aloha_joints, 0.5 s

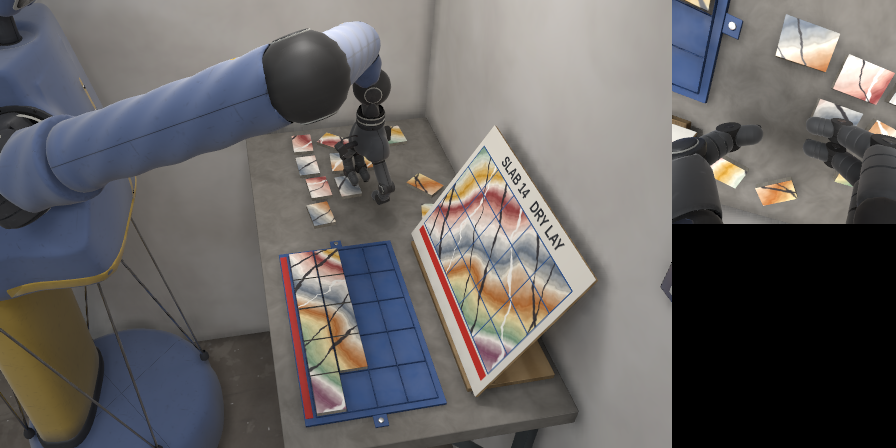R joints 118 18 -117 107 -66 20 63, 710 1 892, -1 0 -100, -40 92 0, 48, tips 0 -36 159, 15 35 160, -15 35 160. Torso joints 555. Base. Camera 539 -1137 1810, 6 74 -66, 100 -10 -1
[2.052, 0.316, -2.034, 1.868, -1.153, 0.354, 1.107, 0.32, 0.000, -0.036, 0.159, 0.015, 0.035, 0.160, -0.015, 0.035, 0.160, 0.555, 0.000, 0.000, 0.000]

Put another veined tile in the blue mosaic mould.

[2.055, 0.078, -2.057, 1.664, -1.075, 0.435, 0.542, 0.32, 0.000, -0.036, 0.159, 0.015, 0.034, 0.160, -0.015, 0.034, 0.160, 0.556, 0.000, 0.000, 0.000]
